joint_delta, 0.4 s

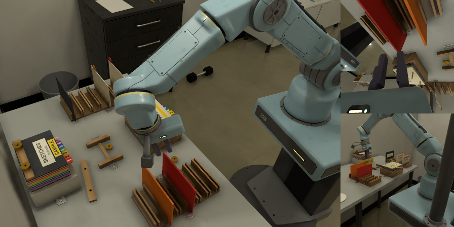R joints -4 48 -1 79 -18 83 78, 612 48 923, -30 6 -95, 93 -19 -30, 19. Torso joints 519. Base. Camera 806 508 1507, -32 -67 -67, -92 39 5

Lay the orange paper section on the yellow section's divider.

R394481481518397340552500 B500500500
